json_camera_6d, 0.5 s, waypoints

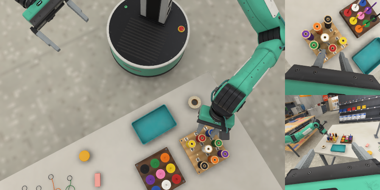R -209 -182 707, 74 66 12, -64 75 -14, 110. L 231 135 888, -13 60 79, -96 -28 6, 41. Camera 998, 0 -22 -98
{"right": {"position": [-0.209, -0.182, 0.707], "rotation": [0.182, -0.025, -0.983, -0.643, 0.753, -0.138], "gripper": 0.110}, "left": {"position": [0.231, 0.135, 0.888], "rotation": [-0.260, 0.748, -0.610, -0.957, -0.284, 0.059], "gripper": 0.041}}

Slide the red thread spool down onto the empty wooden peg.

{"right": {"position": [-0.209, -0.182, 0.707], "rotation": [0.181, -0.026, -0.983, -0.643, 0.753, -0.139], "gripper": 0.110}, "left": {"position": [0.226, 0.162, 0.920], "rotation": [-0.264, 0.747, -0.610, -0.956, -0.287, 0.062], "gripper": 0.041}}
